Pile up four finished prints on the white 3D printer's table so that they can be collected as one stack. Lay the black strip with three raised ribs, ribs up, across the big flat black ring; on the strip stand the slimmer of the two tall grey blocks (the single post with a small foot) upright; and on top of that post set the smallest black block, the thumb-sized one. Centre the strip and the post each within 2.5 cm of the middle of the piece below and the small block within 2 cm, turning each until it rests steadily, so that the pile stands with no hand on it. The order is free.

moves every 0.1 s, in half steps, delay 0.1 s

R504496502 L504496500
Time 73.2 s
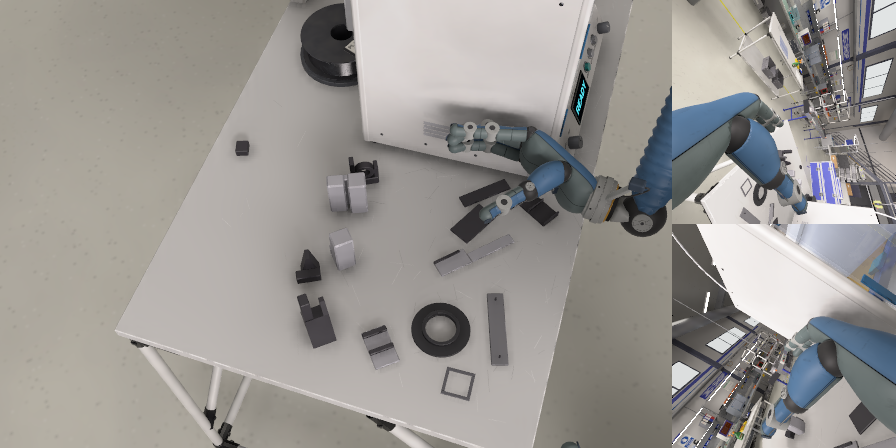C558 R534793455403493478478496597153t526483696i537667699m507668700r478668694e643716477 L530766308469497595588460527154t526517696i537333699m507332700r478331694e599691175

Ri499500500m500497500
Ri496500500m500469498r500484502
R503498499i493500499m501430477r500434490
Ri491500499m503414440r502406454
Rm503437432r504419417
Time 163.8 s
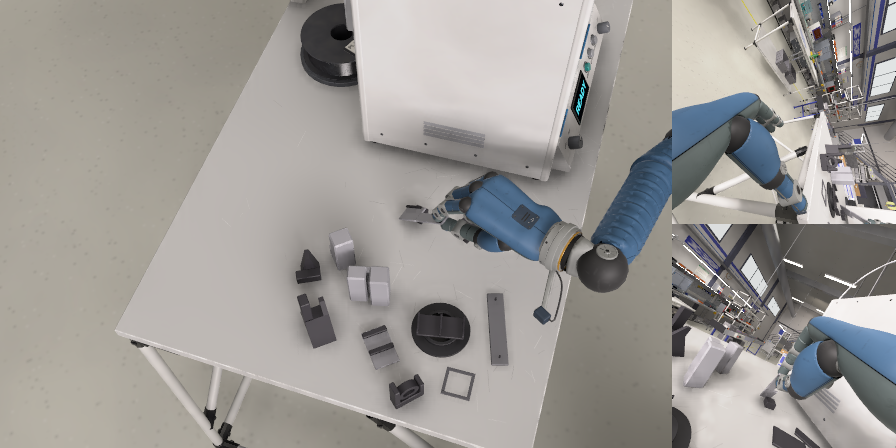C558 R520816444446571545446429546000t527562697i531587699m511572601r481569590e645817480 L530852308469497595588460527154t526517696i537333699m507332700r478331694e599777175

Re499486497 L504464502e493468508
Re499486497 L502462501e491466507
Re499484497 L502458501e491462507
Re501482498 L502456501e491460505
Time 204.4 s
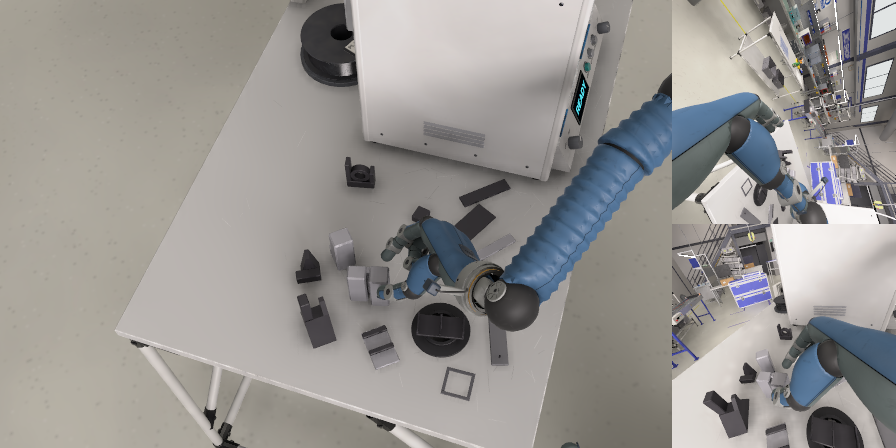C558 R491817417434575508512500599030t526535698i527614700m511570619r482564606e613734440 L530766308469497595587460527154t526517696i537333699m507332700r478331694e599691175

R487526505
hold
R499504502
hold
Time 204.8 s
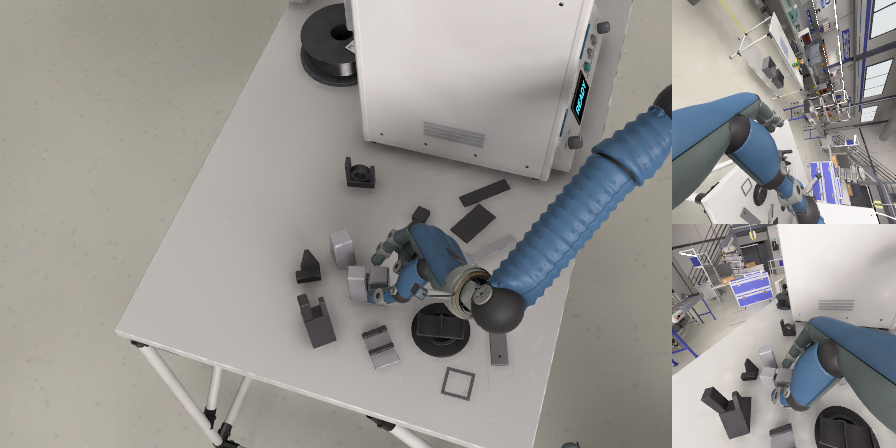C558 R487823418434574507511500599030t526535698i527614700m511570619r482564606e612737437 L530766307469497595587460527154t526517696i537333698m507332700r478331694e599691175

hold
hold
Rt500505500i500495500
Rt500506500i500494500
Rt500506500i500494500
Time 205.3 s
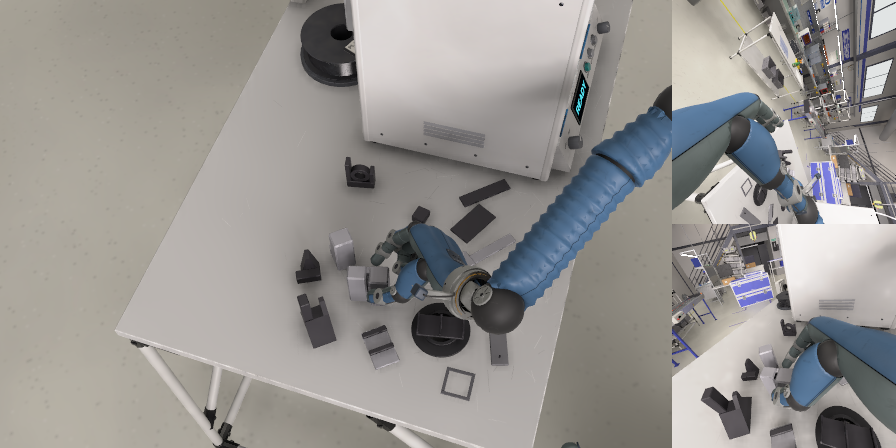C558 R487823418433574507511500599029t526536698i527613700m511570619r482564606e612737438 L530766308469497595588460527154t526517696i537333698m507332700r478331694e599691175

Rt500505500i501494500
Rt500505500i501494500
Rt500505500i501494500
Rt500501499i500498499
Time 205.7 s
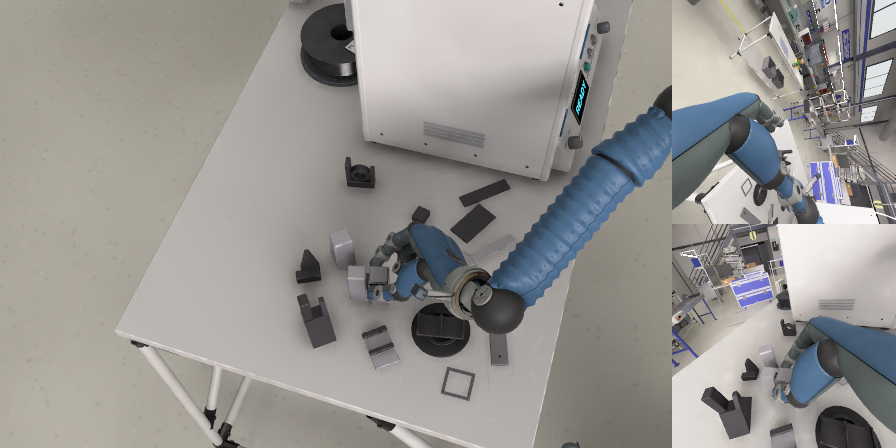C558 R487823418433574507511500599018t527543698i528605700m511570619r482564606e612738438 L530766307469497595588460527154t526517696i537333699m507332700r478331694e599691175

Rt500509497i501491497m500500498r500501498
Rt501518495i502482495m500499495r500500495
Rt502524493i503477493
Rm500500495r500500495
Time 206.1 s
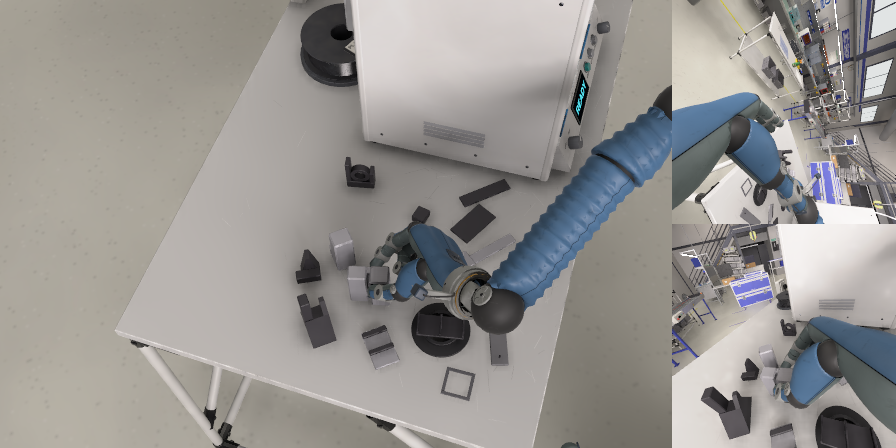C558 R487823418434574507511500599015t526545698i528603700m511570616r482565603e612738438 L530766308469497595588460527154t526517696i537333698m507332700r478331694e599691175

Rt503523494m500500495r500500495
Rm500500495
Rm500500495r500501496
Rm500500495r500501496
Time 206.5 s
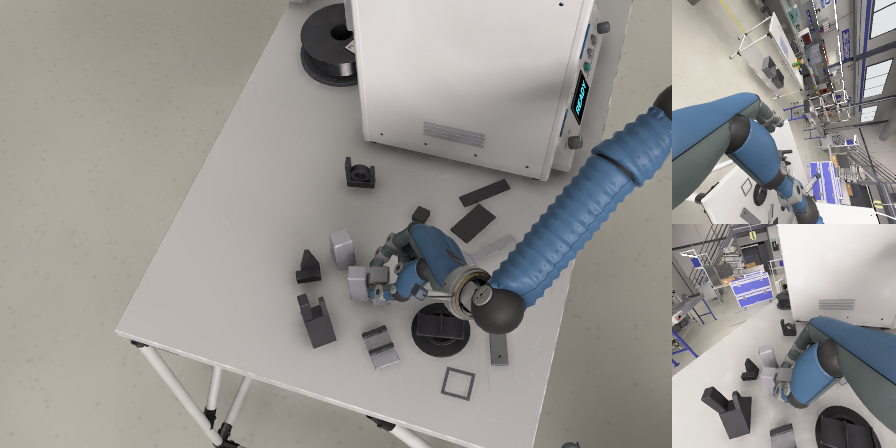C558 R487823418434574507511500599015t526545697i528603699m511570610r482565597e612738438 L530766308469497595588460527154t526517696i537333698m507332700r478331694e599691175

hold
R504494502m500500495r500501496
R504482500e499504493
R507468503m500501497r500502497e500500500
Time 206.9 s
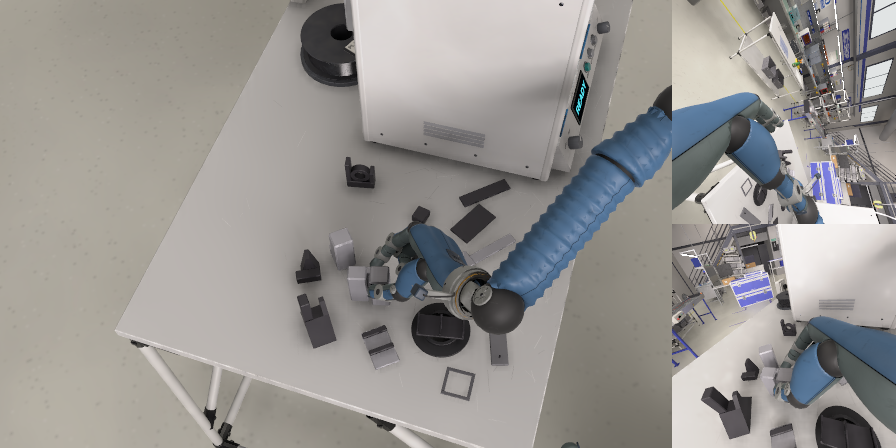C558 R487823418433574507511500599015t526545697i528603699m511570604r482566592e612737438 L530766308469497595588460527154t526517696i537333698m507332700r478331694e599691175

R526460517500498500500m500502498r500502498
R546464536500496500500
R564474565500494500500
R568486593500494500500
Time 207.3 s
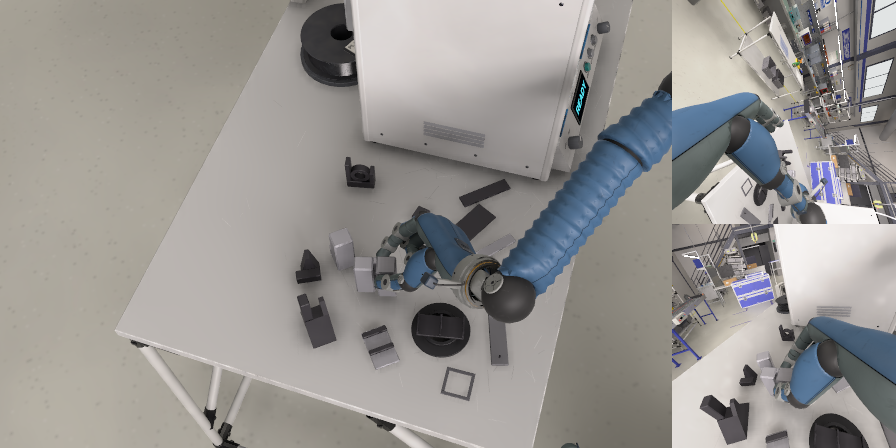C558 R493816423433574506509500600016t526545697i528603699m511572602r482568590e617733447 L530766307470497595588460527154t526517696i537333699m507332700r478331694e600691175

R547496618498494499500
R513496628498494499500e549498570
R478496629498494499500
R457494623501494498500
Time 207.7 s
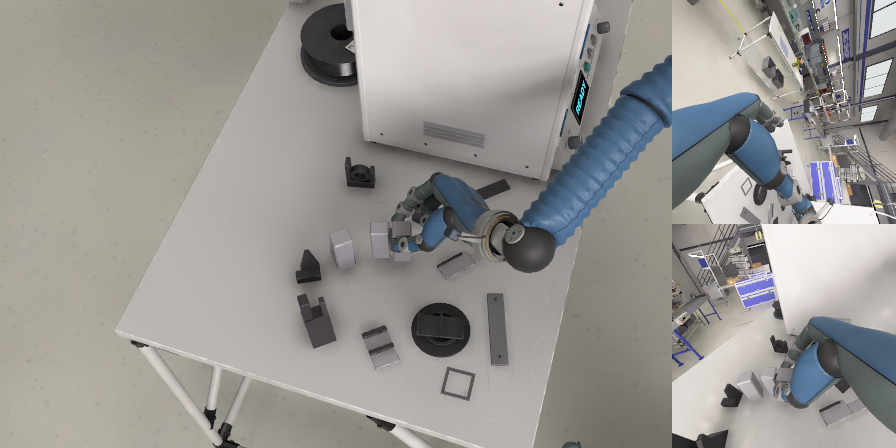C558 R498816442433574504505500600016t526545697i528603699m511572602r482568590e626731460 L530766308469497595588460527154t526517696i537333698m507332700r478331694e600691175

R438494615500494500500
R428490607502494501500
R429492594501494503500
R439494581e478526469
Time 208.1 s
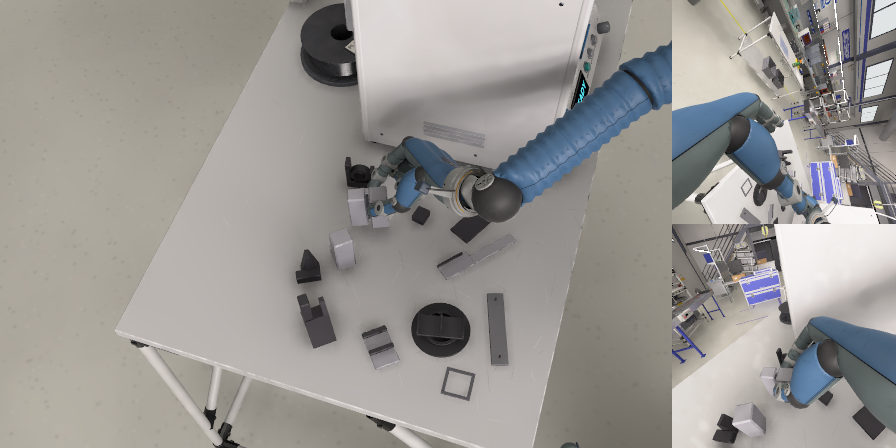C558 R486816462434575500501501600016t526545697i528603699m511572602r482568590e628731464 L529766307469497595587460527154t526517696i537333698m507332700r478331694e600691174

R460504555501498503500e481536473
R481512531e484536476
R495514511503500503500e487530479
Re487514479
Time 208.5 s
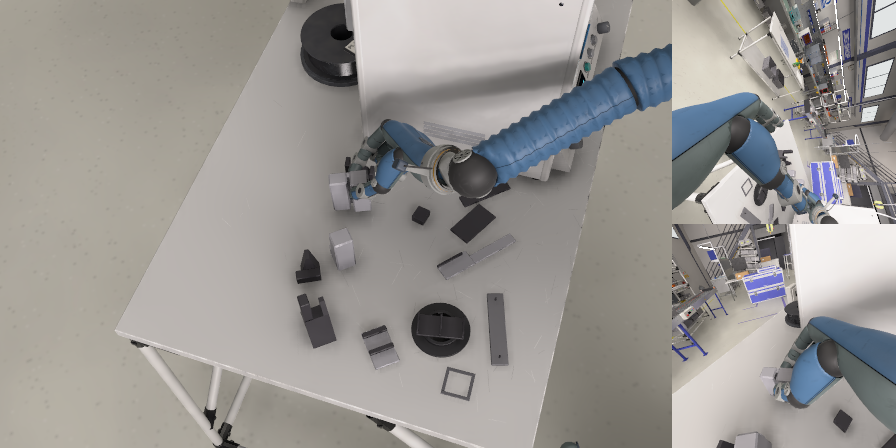C558 R478819471434575498499501600016t526545697i528603699m511572602r482568590e627735461 L530766308469497595587460527154t526517696i537333698m507332700r478331694e600691174

hold
hold
hold
hold
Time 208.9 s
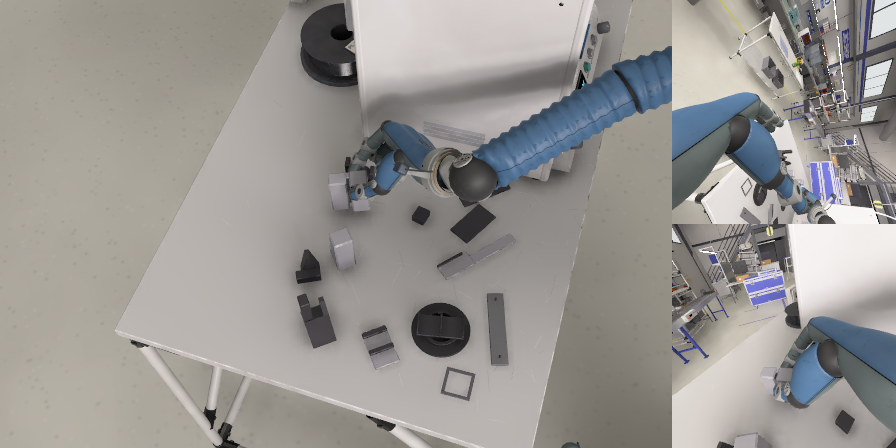C558 R478819471433574499499500600016t526545697i528603699m511572602r482568590e626734461 L530766307469497595588460527154t526517696i537333698m507332700r478331694e600691174

hold
R506504502
R506510500
R504516500
R503516499
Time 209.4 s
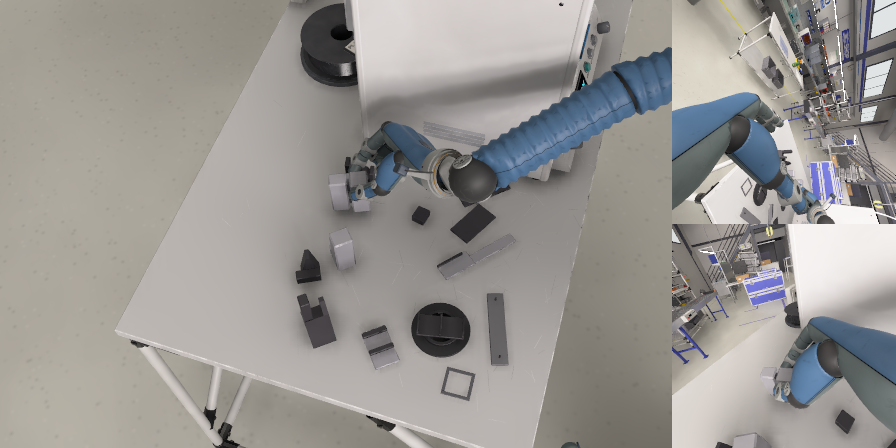C558 R478820471433575499499500600016t526545697i528603699m511572602r482568590e626736460 L530766308469497595588460527154t526517696i537333698m507332700r478331694e600691174

R504512502
R504508502
R506502502
hold
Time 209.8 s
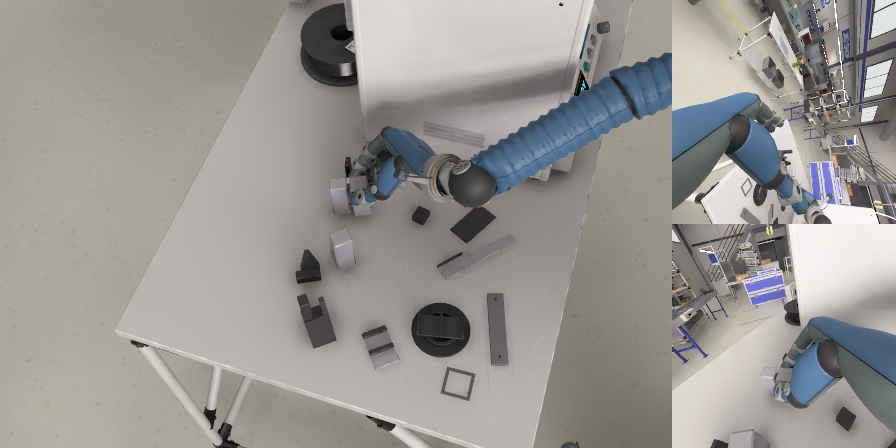C558 R478823471433574499499500600016t526545697i528603699m511572602r482568590e626737460 L530766308469497595588460527154t526517696i537333698m507332700r478331694e600691174

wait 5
R504496500
hold
Rt504523494r500501500
hold
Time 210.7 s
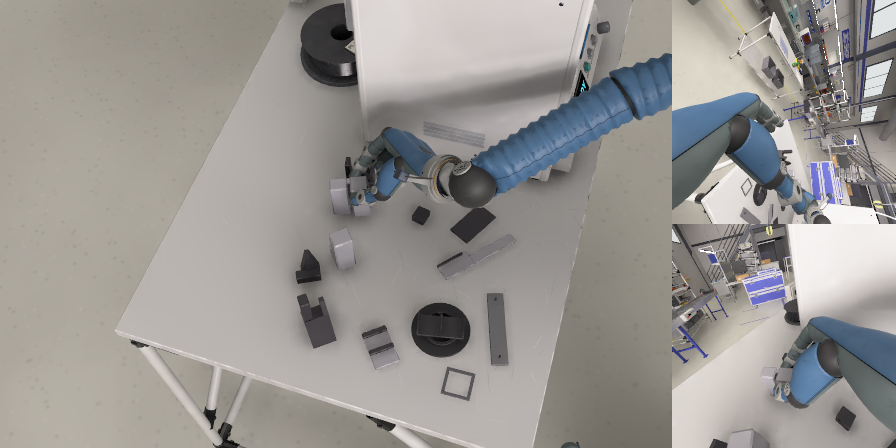C558 R478823471433574499499500600016t526545697i528603699m511572602r482568590e626737460 L530766308469497595588460527154t526517696i537333698m507332700r478331694e600691174

hold
Rt502512497i502489497
Rt499500500i500499500r500499500
R504494502t500498500i500501500
Rt500497500i500502500
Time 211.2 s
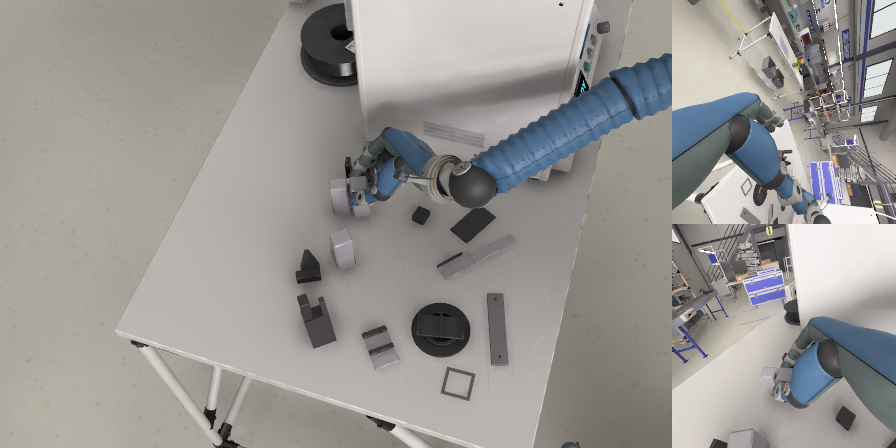C558 R478823471433574499499500600017t527545698i528604700m511572602r482569590e626737460 L530766308469497595588460527154t526517696i537333698m507332700r478331694e600691174

Rt500497500i499503500
Rt500493500i499508500m500500503r500499504
Rt500493500i499509500m500498508r500498508
Rm500500509r500498508
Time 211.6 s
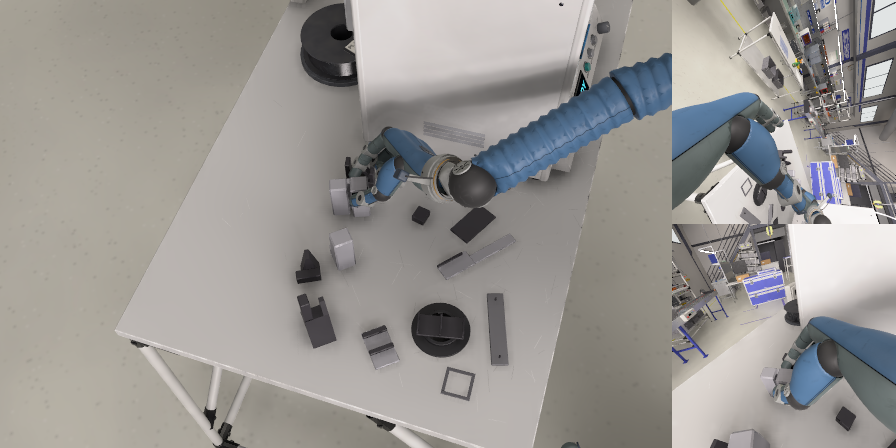C558 R478823471433574499499500600026t526539698i527610700m511572603r482568592e626737460 L530766308469497595588460527154t526517696i537333698m507332700r478331694e600691174

Rm499500510r500499509
Rm499500509r500499508
Rm500498506r500499507
Rm500499505r500499504
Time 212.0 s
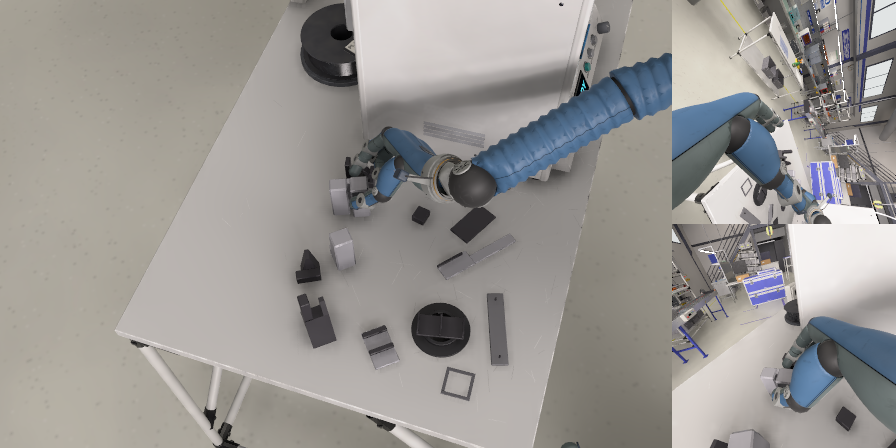C558 R478823471433574499499500600032t526535698i527615700m511570616r482565604e626737460 L530766308469497595588460527154t526517696i537333698m507332700r478331694e600691174

Rm500500503
hold
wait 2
R504484502t500498500i499501500
R504466500500498500500
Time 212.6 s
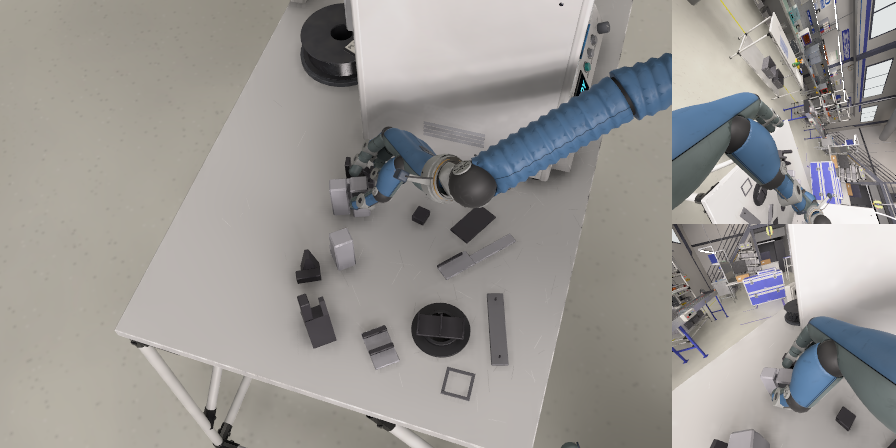C558 R478823471433574499499500600031t526535698i527615700m511570619r482565606e626737460 L530766308469497595588460527154t526517696i537333698m507332700r478331694e600691174

R504438500500492500500
R505418493500486500500e516464519
R510412470499478497500e519460527
R515420437499472497500e521460524
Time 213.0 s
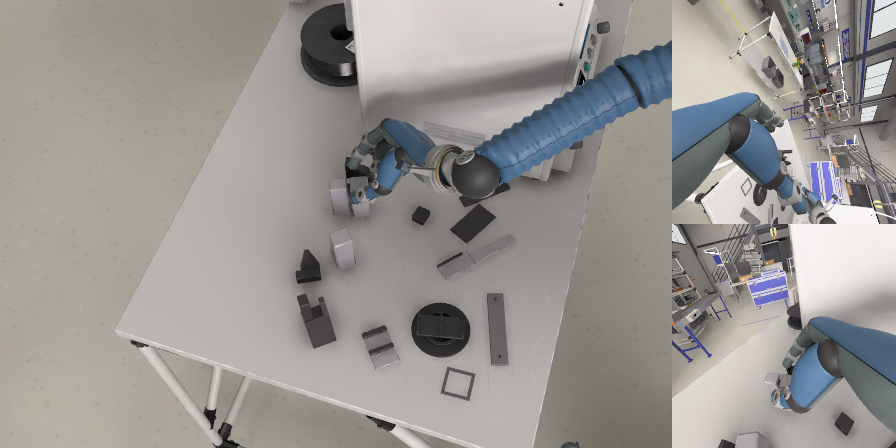C558 R478814471433574497495499600034t526533698i527616700m511570619r482565606e628732463 L530766308469497595588460527154t526517696i537333698m507332700r478331694e600691174

R521460407499468497500e515480517
R521496394501468498500e506500507
R517528399499472497500
R515542415499476497500
